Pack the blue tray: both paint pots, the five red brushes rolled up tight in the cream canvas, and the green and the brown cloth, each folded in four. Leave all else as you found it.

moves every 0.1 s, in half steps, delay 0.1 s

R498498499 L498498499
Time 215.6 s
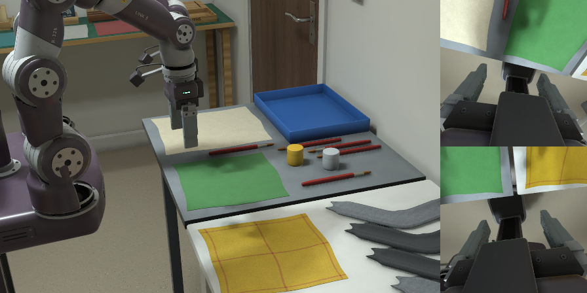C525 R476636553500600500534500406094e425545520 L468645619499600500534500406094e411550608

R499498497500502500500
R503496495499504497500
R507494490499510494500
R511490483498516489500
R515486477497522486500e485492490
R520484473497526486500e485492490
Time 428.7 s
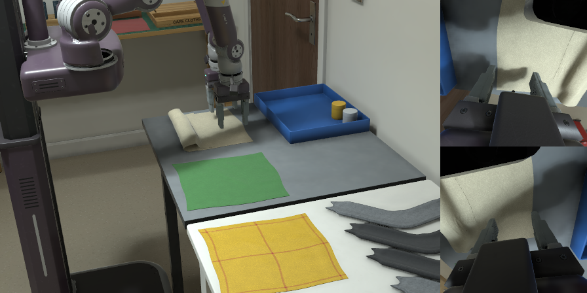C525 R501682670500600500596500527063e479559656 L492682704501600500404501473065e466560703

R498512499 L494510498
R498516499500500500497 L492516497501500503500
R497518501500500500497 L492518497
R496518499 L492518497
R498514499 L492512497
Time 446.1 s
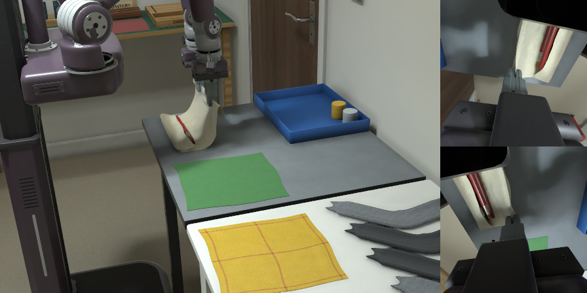C525 R488664667500600500596500527002e468541653 L477664700500600500404500473002e457540700

R526512507e516522501 L527510506
R526512507e518520502 L527512506
R526512507 L526514507
R524514506 L524514506
R523516505 L523516505
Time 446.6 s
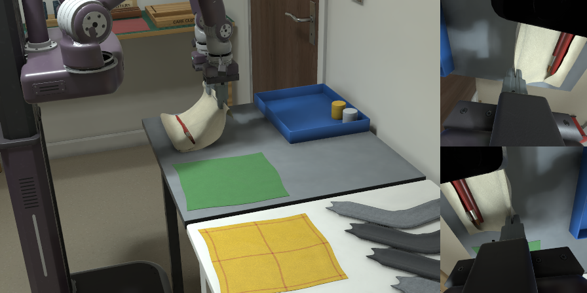C525 R495668669500600500596500527002e472546653 L485668702500600500404500473002e460545701

R523516505 L523516505
R522518507 L522518507
R522520507 L522518507
R522520507 L522520507
R521520504 L523520505
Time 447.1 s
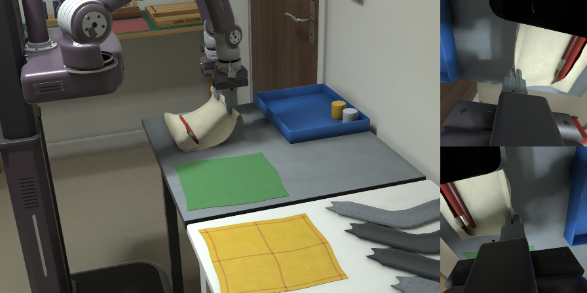C525 R502673671500600500596500527002e476552654 L491673704500600500404500473002e464551703

R520518506 L521520504
R522518507 L521520504
R522520507 L521518504
R520520506 L520520506
R520520506 L520522506
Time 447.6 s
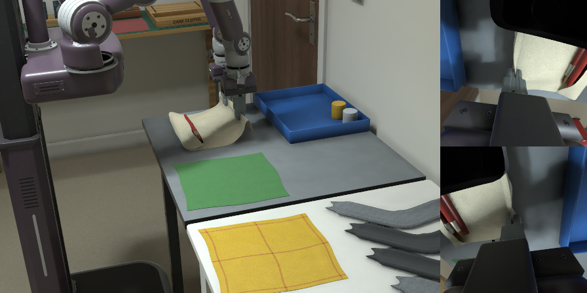C525 R507679672500600500596500527002e479559655 L497679705500600500404500473002e467559704

R518522505 L520522506
R518522505 L518522505
R517522504 L517522504
R515520503 L515520503
R512516503 L511514502
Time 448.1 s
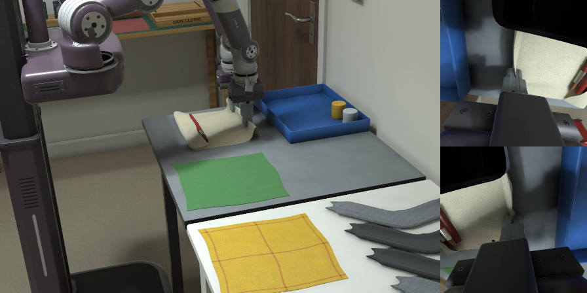C525 R512685673500600500596500527002e481567655 L502685706500600500404500473002e469566705

R509510504 L506510502
L503506502
R500500500 L500504500
hold
hold
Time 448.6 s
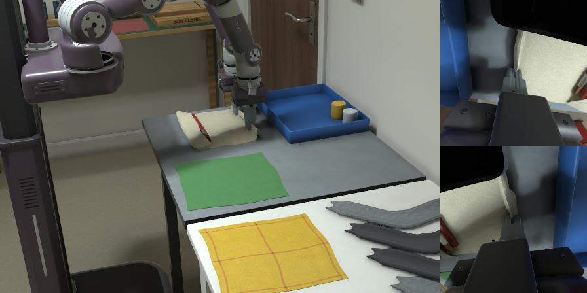C525 R514687674501600500596499527002e482569655 L503687707500600500404500473002e469568705

hold
hold
R498494499 L496494499
R494490498 L494490498
R488482497 L491482496
R482476495 L486474496
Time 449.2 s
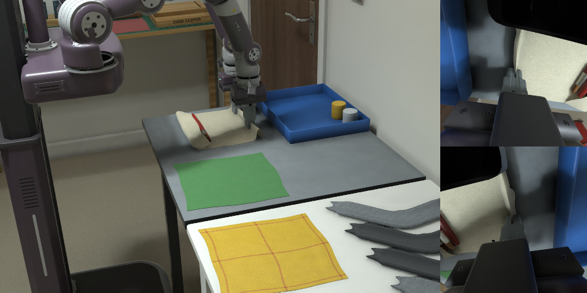C525 R513685674501600500596499527002e481567655 L502686707500600500404500473002e469566705

R478470493501500503500 L482468495
R477468492 L480466494
R477466492 L478466493
R476468494499498502500 L476468494
R474468493 L476470494
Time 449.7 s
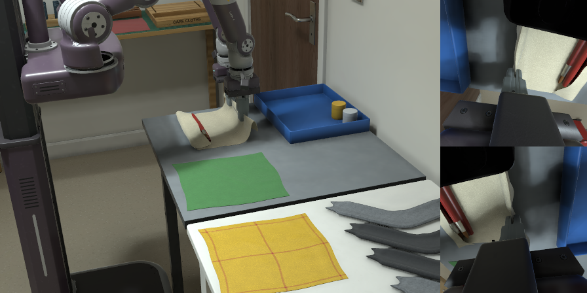C525 R507677672500600501596500527002e479558654 L498677705500600500404500473002e466557704

R472470491 L474470493
R470470490 L471470493
R470472490 L469472492
R470472490 L469472492
R470474490 L469472492
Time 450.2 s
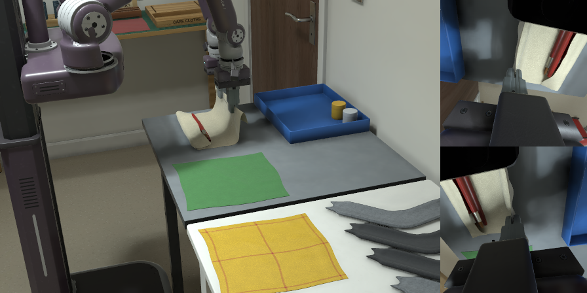C525 R500670670499600500596500528002e475549653 L491670703501600500404501473002e462548703

R469474492 L468474491
R468476491 L468476491
R466478490 L468480491
R466482490 L465482491
R464488489 L463488490
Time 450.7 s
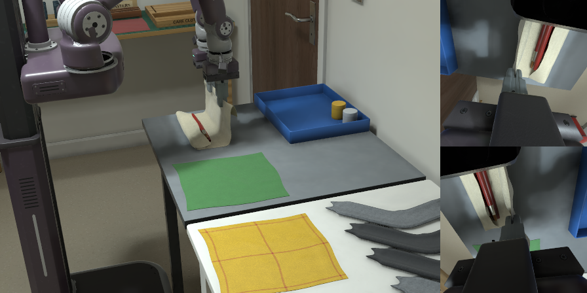C525 R492664668499600500596500528002e470542652 L483664701500600500404500473002e458541701

R462492489 L462492489
R462496489 L462494489
R462496489 L460498488
R460498488 L462498489
R460500488 L462500489
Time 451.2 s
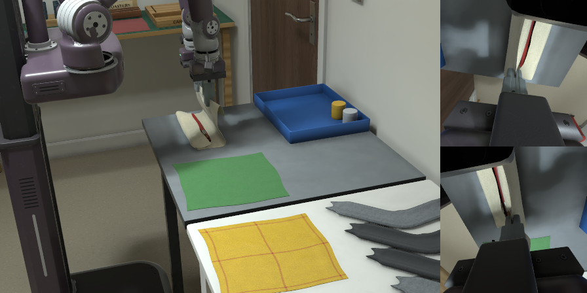C525 R483663665499600500596501527002e467539653 L473663698500600500404500473002e455538699

R460502488 L462502489
R463504488 L462506489
R464510489 L463510490
R466514490 L465514491
R468518491 L468518491
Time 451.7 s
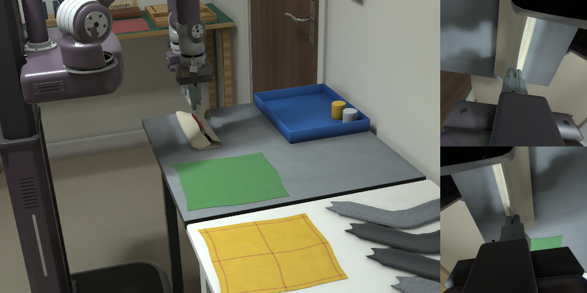C525 R473666662499600500596501528002e464539655 L464666696500600500404500473002e455539696

R469520492 L468520491
R469522492 L469524492
R472524491 L471526493
R476528494 L474528493
R480530494 L480528494
